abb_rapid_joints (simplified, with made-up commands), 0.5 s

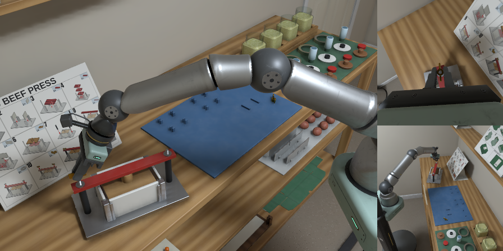R joints 8 57 5 53 8 39 -23, 847 -40 173, 53 11 -84, 20 -98 0, 16. Torso joints 582. Base. Camera 624 676 892, -7 -77 -63, -99 10 -1
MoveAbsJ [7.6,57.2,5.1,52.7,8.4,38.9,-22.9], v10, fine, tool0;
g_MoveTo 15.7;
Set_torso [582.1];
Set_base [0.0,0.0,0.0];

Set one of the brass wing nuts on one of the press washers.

MoveAbsJ [7.7,58.3,5.3,53.5,8.5,37.0,-23.3], v40, fine, tool0;
g_MoveTo 0.0;
